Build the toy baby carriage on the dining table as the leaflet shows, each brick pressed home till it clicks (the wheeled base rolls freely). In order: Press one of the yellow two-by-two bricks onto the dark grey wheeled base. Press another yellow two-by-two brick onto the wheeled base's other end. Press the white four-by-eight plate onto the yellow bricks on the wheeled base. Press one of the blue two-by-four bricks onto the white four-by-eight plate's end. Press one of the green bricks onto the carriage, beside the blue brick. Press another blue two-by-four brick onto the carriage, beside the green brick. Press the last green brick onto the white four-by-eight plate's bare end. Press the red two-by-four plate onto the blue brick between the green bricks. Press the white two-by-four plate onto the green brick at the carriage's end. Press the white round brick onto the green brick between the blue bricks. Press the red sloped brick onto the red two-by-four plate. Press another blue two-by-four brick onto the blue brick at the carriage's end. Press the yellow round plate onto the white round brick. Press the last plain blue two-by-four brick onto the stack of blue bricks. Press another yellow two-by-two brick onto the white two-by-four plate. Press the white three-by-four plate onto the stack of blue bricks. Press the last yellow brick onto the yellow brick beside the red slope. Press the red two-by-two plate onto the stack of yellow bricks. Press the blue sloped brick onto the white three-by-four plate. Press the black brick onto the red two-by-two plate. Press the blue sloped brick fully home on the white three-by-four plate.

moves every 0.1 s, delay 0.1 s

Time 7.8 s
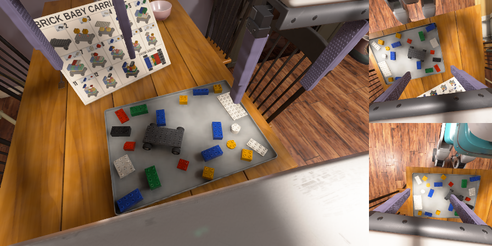C557 R538555303500600501402500480128e607480274 L455553322500600500403500476128e401500272 E486557

R519502510502516501500e512506489
R523503511502519501500e515508487
R527505511502522501500e517511486
R529508510502525501500e518515486
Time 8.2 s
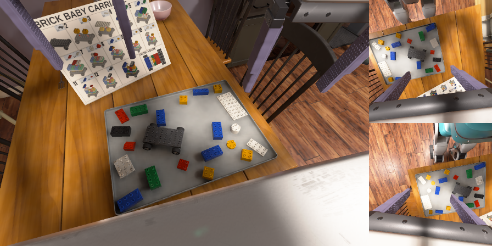C557 R546556308499600504400499504128e613483269 L455553322500600500403500476128e401501272 E486557

R530510509502527502500e519518485
R531513507501528502500e519520486
R530516505500529503500e518523487
R527520504499529503500e518527489
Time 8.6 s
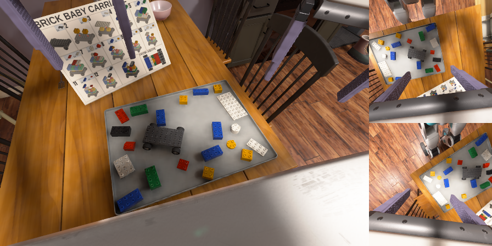C557 R559561311498600506410495543128e621491263 L455553322500600500403500476128e401501272 E486557

R523523502498529503500e517529491
R519526500497529503500e515531495
R513529498497528504500e513534497
R507531497496527503500e511535501
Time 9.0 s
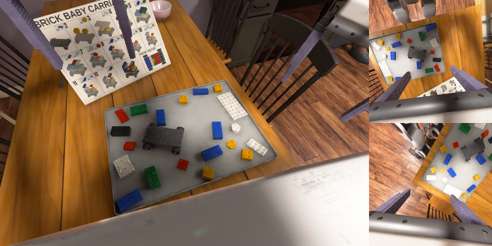C557 R569570312494600505437493577128e629505259 L455553322500600500403500476128e401500272 E486557

R502532496495525503500e507535505
R497532496495523502500e505535508
R491531496495521501500e503534512
R487530496495519501500e500534516
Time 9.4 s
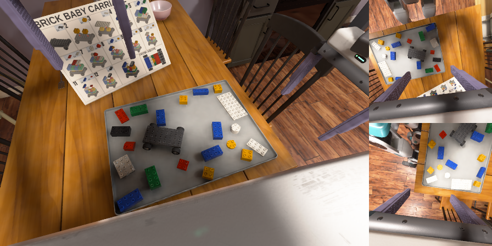C557 R570584311490600501471496596128e633520260 L455553322500600500403500476128e401500272 E486557

R483528496496517500500e497532517
R481525496496515499500e494527520 Le500500500
R481522496497514498500
R480520498498513497500e491519523
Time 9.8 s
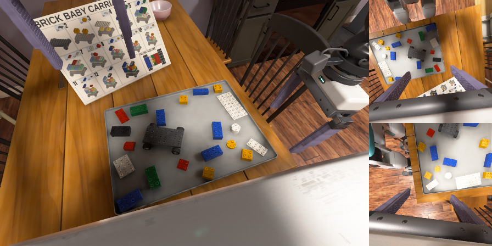C557 R564596309489599497497503600128e632533267 L455553322500600500403500476128e401500272 E486557

R481519497499510497500e489516522
R483515498500509497500e489512520
R485512498500508497500e489509519
R487510499501506497500e490505517
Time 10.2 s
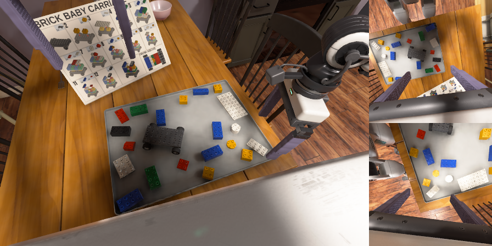C557 R556604308494600497514504599128e627541277 L455553322500600500403500476128e401501272 E486557

R489508499501505497500e489505516
R491506500501504497500e491503514
R493505500502503498500e493501510
R495503500502502499500
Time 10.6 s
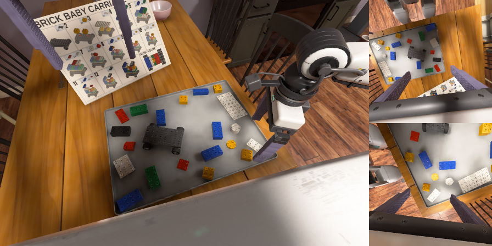C557 R551608308498600498522502598128e623543285 L455553322500600500403500476128e401501272 E486557

R497502500501502499500
hold
R499501500
hold
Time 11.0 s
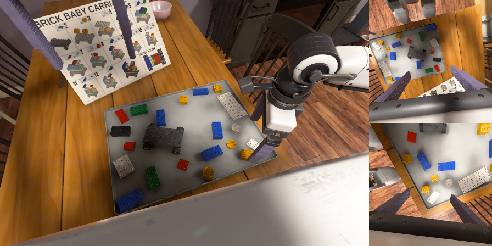C557 R549609308500600500525500597128e621544287 L455553322500600500403500476128e401501272 E486557

hold
R501505497500500500460 L496506503500495500500
R501512495500500500460 L491514506500490500460
R502520492500500500460 L488520508500485500460
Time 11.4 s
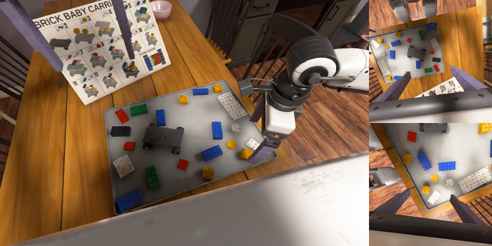C557 R549612307500600500525500597128e621544286 L453555324500600500405500469128e400502272 E486557

R502524490 L486524509500482500460
R502521491 L485525510500481500500
R502515494500499500460 L484525510500481500465
R501508496500499500460 L484525511500481500500
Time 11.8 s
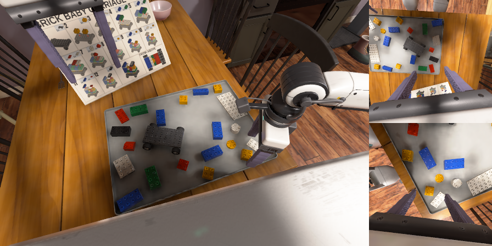C557 R550620304500600500525500597081e622546284 L448565327500600500415500447078e398505272 E486557

R500502498500500500466 L484525511500481500500
R500500500 L484525510501482500500
L484525510501482500500
L485525510500481500500e497508500
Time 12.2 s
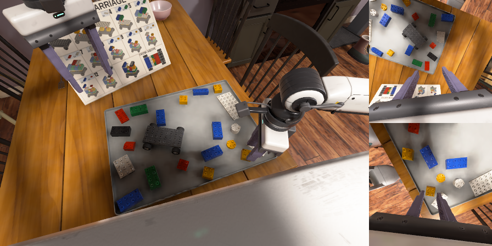C557 R550621303500600500524500597039e622547284 L441576332500600500434500425074e395511272 E486557

L484525511500481500500
L485525511500481500500
L484525510500481500500
L485525510501481500500
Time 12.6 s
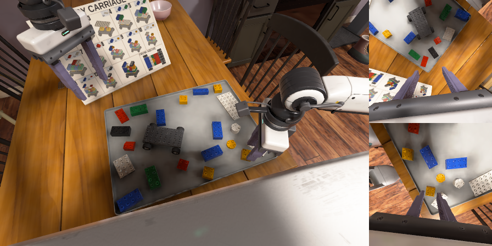C557 R550621303500600500524500597039e622547284 L434587336501600499458500409074e394515273 E486557

L484525510501481501500
L484525510500482501500
L485525511500482500500
L485525511500481500500
